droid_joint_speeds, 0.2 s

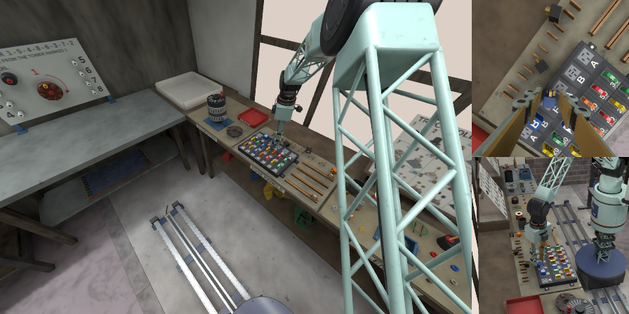R joints -42 53 78 -2 50 103, 728 616 62, 1 -2 -100, -87 -49 0, 42. Torso joints 155. Base. Camera 35 266 711, 47 48 -74, 71 -70 0

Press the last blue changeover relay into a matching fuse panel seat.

[-0.31, 0.06, -0.29, -0.85, 0.54, 0.78, 0.76, 0.000, 0.000, 0.000, 0.00]
